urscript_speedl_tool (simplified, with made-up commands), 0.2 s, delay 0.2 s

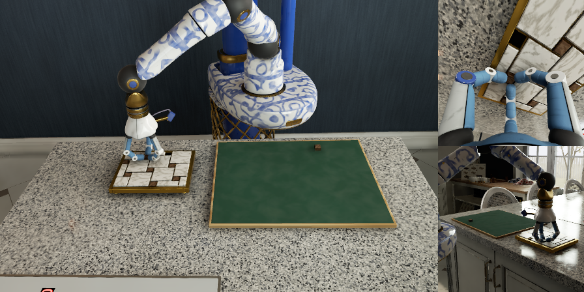R -248 668 930, 0 100 -1, -8 -1 -100, 15, tips 0 -16 133, 13 7 133, -14 7 133. Base. Camera 694, -3 56 82, 100 5 0

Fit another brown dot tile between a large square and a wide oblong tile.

speedl(in_tool([0.000, 0.000, 0.000, 0.00, 0.00, 0.00]), a=5)
rq_move(210)
set_thumb([0.000, -0.019, -0.001])
set_index([0.018, 0.013, 0.000])
set_middle([-0.013, 0.012, 0.000])
set_base([0.000, 0.000, 0.00])
